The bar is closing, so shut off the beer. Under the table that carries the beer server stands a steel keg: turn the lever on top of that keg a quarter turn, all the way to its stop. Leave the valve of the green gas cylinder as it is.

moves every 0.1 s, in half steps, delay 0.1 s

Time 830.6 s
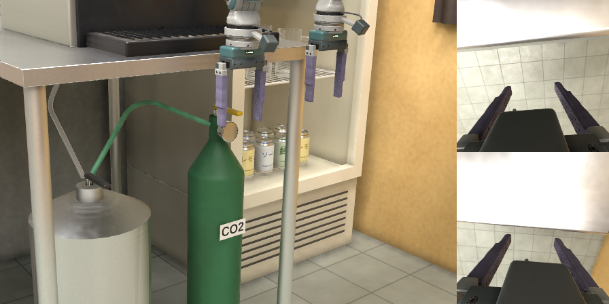C517 R555573585499600500578500562080e602486600 L509577542500600500578500562080e528492496

hold
R500502500 L500502500
R500508500e500508500 L500508500e500508500
R500516500e500518500 L500516500e500518500
R500526500e500528502 L500526500e500528500
R500534500e500534502 L500534500e500534500
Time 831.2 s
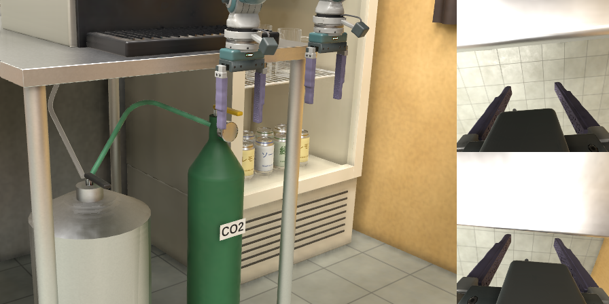C517 R555575585499600500578500562080e602490600 L509579542500600500578500562080e528496496

R500540500e500540500 L500540500e500540500
R500548500e499544496 L500548500e500544502
R500556500e497546492 L500556500e501546506
R500554500e497546494 L500554500e501546504
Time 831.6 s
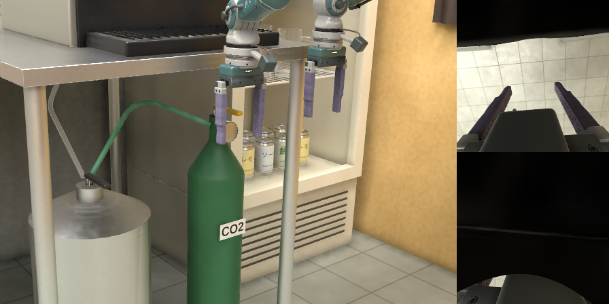C517 R555584585500600500578500562080e602498599 L509589542500600500578500562080e528504497

R500546498e500546498 L500546502e500546500
R500544500e500544500 L500544500e502544500
R500542500e500544502 L500542498e500544498
R500542500e500544502 L500542500e500544498
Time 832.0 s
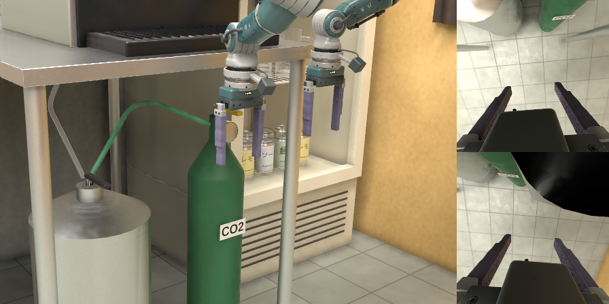C517 R555595585500600500578500562080e601508598 L509599542500600500578500562080e528514497

R500542500e500544500 L500542500e500544500
R500542500e500542500 L500542500e500542500
R500540500e500542500 L500540500e500542500
R500544500e500542500 L500544500e500542500
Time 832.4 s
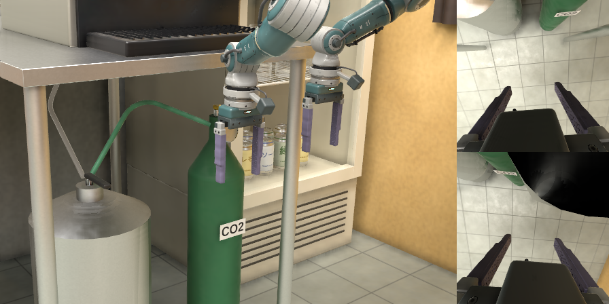C517 R555603584499600500578500562080e601517599 L509607542500600500578500562080e528522497

R500544500e500544500 L500544502e500544500
R500546500e500544498 L500546500e500544500
R500542500e500544500 L498542500e500544500
R500542500e500544502 L500542500e500544500
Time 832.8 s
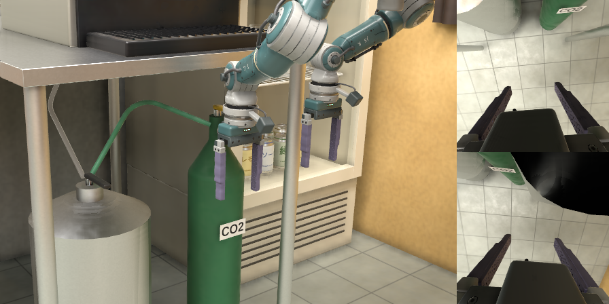C517 R555612585500600500578500562080e601526598 L509617542500600500578500562080e528532497

R500542500e500544500 L500542500e500544500
R500542500e500542500 L500542500e500542498
R500544500e500544498 L500544500e500544500
R498542500e500542502 L500542500e500544498
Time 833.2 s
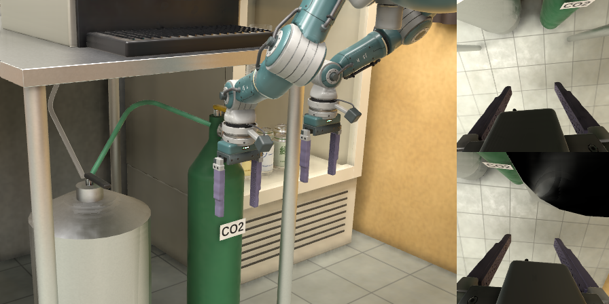C517 R555621584499600500578500562080e602535598 L509625542500600500578500562080e528541497

R500542500e500544502 L500542500e500544498
R500546500e500544500 L500546500e500544500
R500546500e500544500 L500544500e500544500
R500544500e500544500 L500544500e500544500
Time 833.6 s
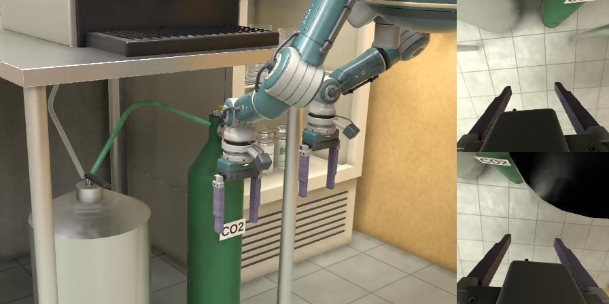C517 R555630585499600500578500562080e601544598 L509634542500600500578500562080e528550497

R500542500e500544500 L500542500e500544500
R500544500e500544500 L500544500e500542500
R500542500e500544500 L500542500e500544500
R500542500e500544502 L500542500e500544500
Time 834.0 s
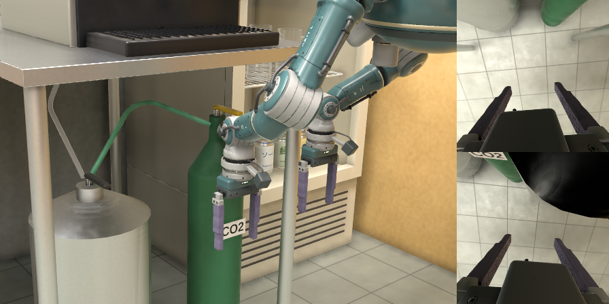C517 R555639585499600500578500562080e601553599 L509643542500600500578500562080e528559497

R500540500e503544504 L500540500e500542498
R500534500e503542508 L500534500e497542494
R500524500e503532508 L500524500e497532494
R500516500e501520504 L500516500e500520498
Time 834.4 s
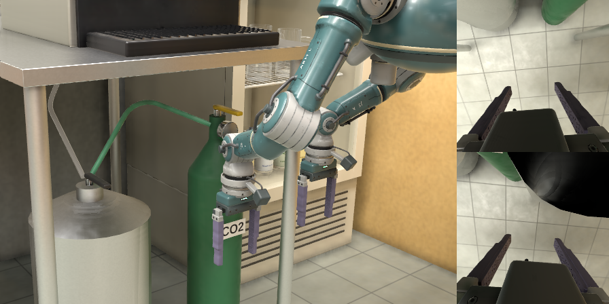C517 R555647584499600500578500562080e602561600 L509651542500600500578500562080e528567496

R500508500e500508500 L500508500
hold
hold
hold
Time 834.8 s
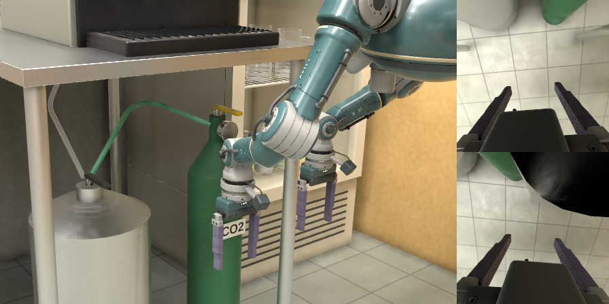C517 R555648585499600500578500562080e602562600 L509652542500600500578500562080e528568496

L476488502507498507460
L448474502515496516460
L423460502522492523460
L412452504527492528500
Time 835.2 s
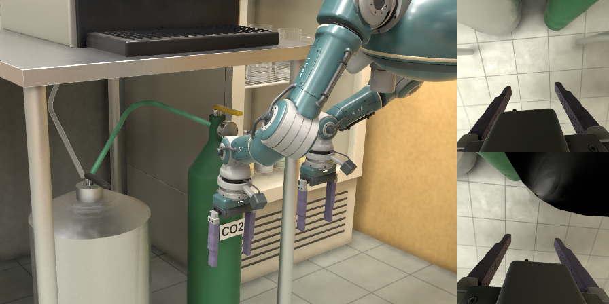C517 R555648585499600500578500562080e602562600 L502649543493600506577501564078e527565492

L406448505527490530460
L408448505527490530460
L406446505529490530460
L405446503527492530460
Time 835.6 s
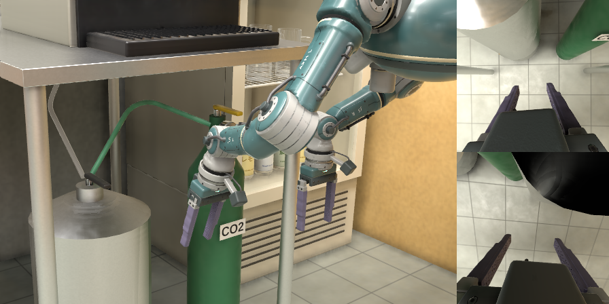C517 R555648585499600500578500562080e602562600 L483638544472593524572503570042e525560484

L407446503527492530463
L407446503527490530500
L407446503529490530500
L407444503529490530500
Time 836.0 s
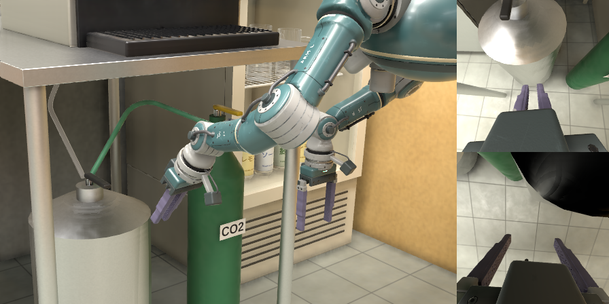C517 R555648584499600500578500562080e602562600 L464627545452579539566503575006e525558481

L407442503527492530500
L409442503527492530500
L421450501523492527500
L437460500520492521500
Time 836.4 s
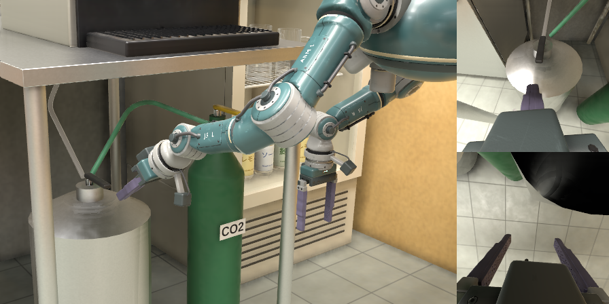C517 R555648584499600500578500562080e602562600 L445615545436558550562501579000e523558483

L465478500
L488492500505498503500
hold
hold
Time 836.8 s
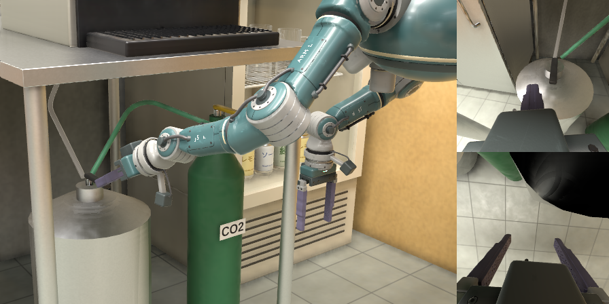C517 R555648584499600500578500562080e602562600 L439611545431550552559500580000e522558484

L490510514
L478520528
L470528541
L475530545
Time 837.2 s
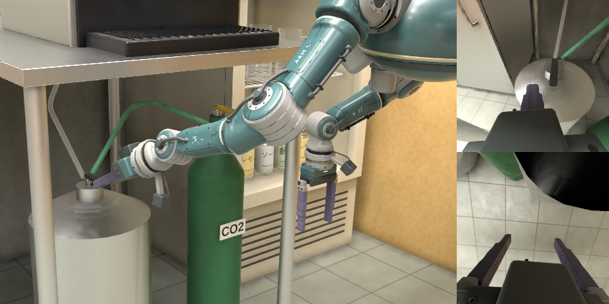C517 R555648584499600500578500562080e602562600 L436613549430550551559500581000e518559491

L487522547
L503512546
L521506541
L532502535
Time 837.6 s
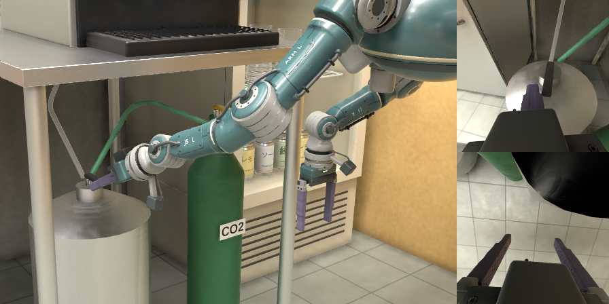C517 R555648584499600500578500562080e602562600 L434617557430550551559500581000e518562500

L541502550
L543502564
L532502574
L521502580
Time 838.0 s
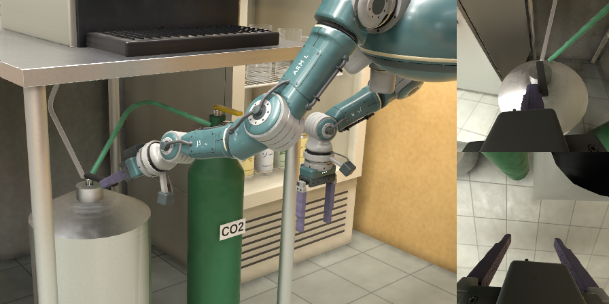C517 R555648583499600500578501562080e602562600 L439617563430551550558501581000e524568504

L508502586
L494500584
L482500574
L473500559
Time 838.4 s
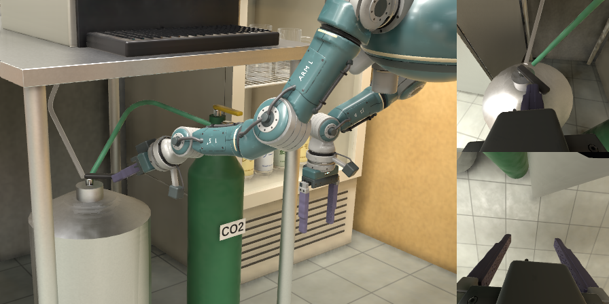C517 R556649583500600500578500562080e602562600 L442617574430551551559500581000e524568514

L471500543
L470500529
L473500519
L478500512
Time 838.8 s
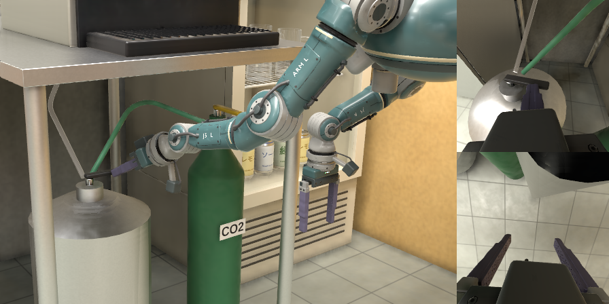C517 R556648584500600500578500562080e602562600 L440617581431550552560499580000e521566519

L491496506500500500510
L491494506500500502505
hold
hold
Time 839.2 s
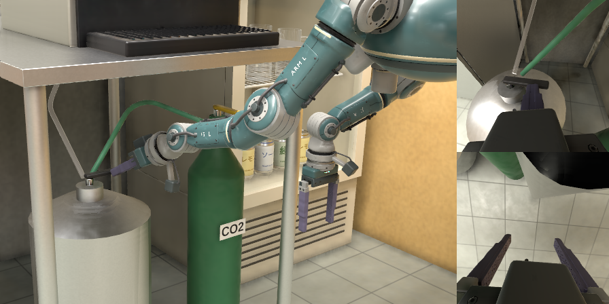C517 R556648584500600500578500562080e602562600 L440617580431550552560499580003e521566518

hold
L493496509
L493496505
L494494503
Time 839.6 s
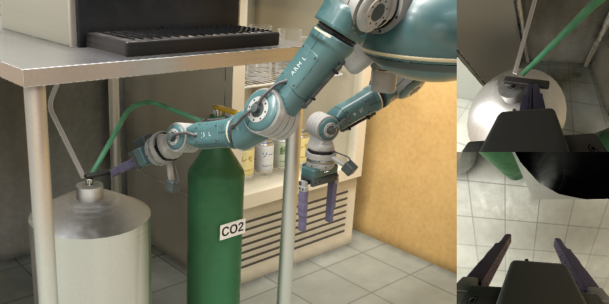C517 R556648584500600500578500562080e602562600 L440617581431550552560500580000e521566518

L496494503
L496494503502500500540
L505496491502500500540
L518496477502500502540
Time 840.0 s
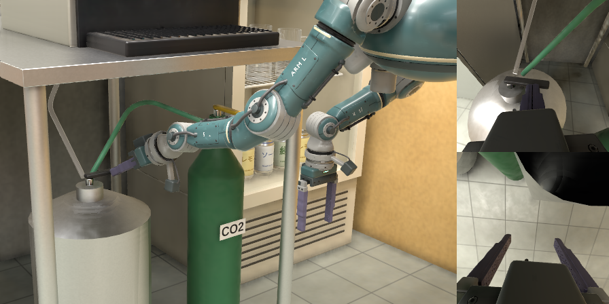C517 R555648584500600500578500562080e602562600 L440617581431550552560499580000e522567516

L539498451500498502540
L555496430500498500540
L562492421500500500540
L562488421500500500540
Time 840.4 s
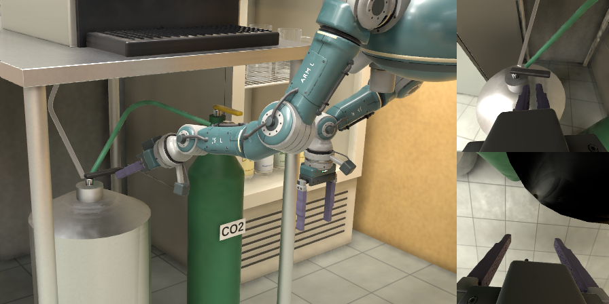C517 R555648584500600500578500562080e602562600 L449616570431550552559499580020e532571502

L560482423500500500540
L560480423500500500540
L552480433500500500538
L542484447
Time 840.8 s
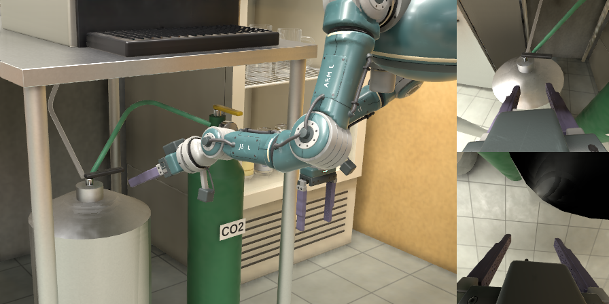C517 R555648585500600500578500562080e602562600 L461612554431550552560499580056e544569486

L523490470
hold
L500498500
hold
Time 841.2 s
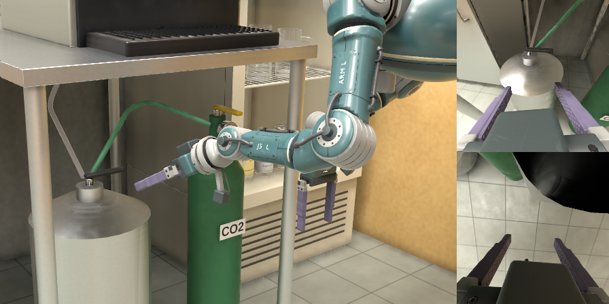C517 R555648584499600500578500562080e602562600 L465610549431550552560499580080e547567482

hold
hold
hold
hold
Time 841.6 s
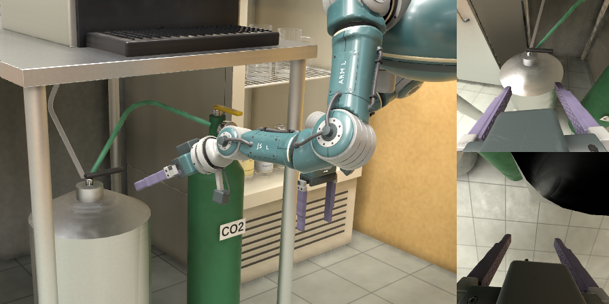C517 R555648584499600500578500562080e602562600 L465610549431550552560499580080e547567482

hold
hold
hold
hold
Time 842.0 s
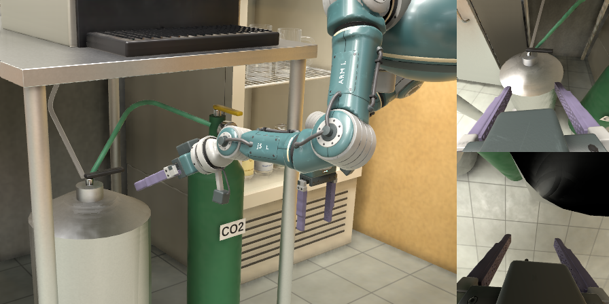C517 R555648584499600500578500562080e602562600 L465610549431550552560499580080e547567482

hold
hold
hold
hold
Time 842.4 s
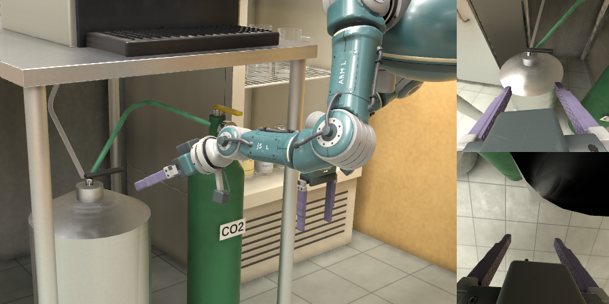C517 R555648584499600500578500562080e602562600 L465610549431550552560499580080e547567482

hold
hold
hold
hold
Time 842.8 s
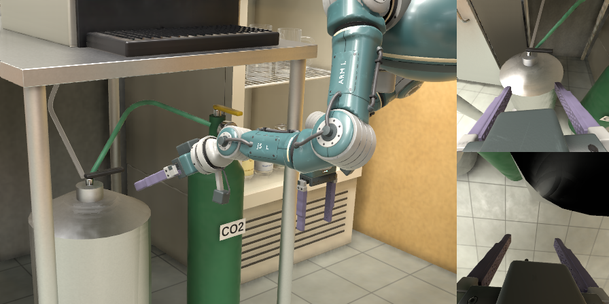C517 R555648584499600500578500562080e602562600 L465610549431550552560499580080e547567482

done
